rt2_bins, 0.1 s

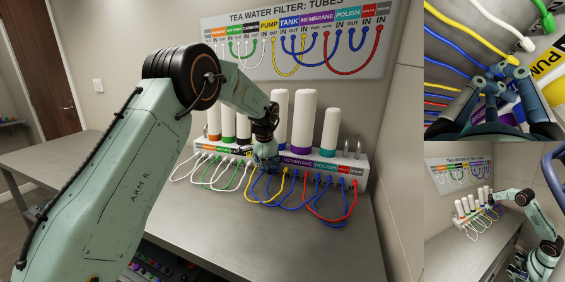R 645 -50 48, 36 5 -93, 92 14 36, 18, tips 0 29 102, 9 -7 141, -8 -8 141. Base. Camera -52 -248 430, 80 49 -35, 50 -86 -6

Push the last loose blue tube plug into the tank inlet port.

0 132 128 128 128 118 125 243 128 128 128 128 128 128 128 128 128 128 128 128
